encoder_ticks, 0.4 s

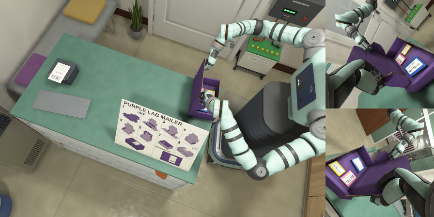R joints 53 41 -31 97 100 -86 -16, 528 -108 1075, 32 0 -95, 10 99 4, 20, tips 11 19 105, 18 52 105, 3 52 105. L joints 58 48 -42 98 101 -75 -17, 527 104 1075, 33 0 -94, -11 99 -4, 0, tips 12 -36 101, 16 -45 102, 4 -50 103. Torso joints 333. Base. Camera 714 607 2101, -1 -39 -92, -98 -17 8
2651,2520,1692,3153,3181,1070,1862,20,11,19,105,18,52,105,3,52,105,2710,2593,1572,3163,3194,1200,1851,0,12,-36,101,16,-45,102,4,-50,103,333,0,0,2048

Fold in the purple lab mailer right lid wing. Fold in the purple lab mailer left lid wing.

2666,2511,1684,3132,3216,1047,1795,0,16,55,90,17,33,96,4,41,100,2724,2581,1567,3140,3237,1172,1778,0,17,-61,87,16,-26,94,4,-43,101,333,0,0,2048
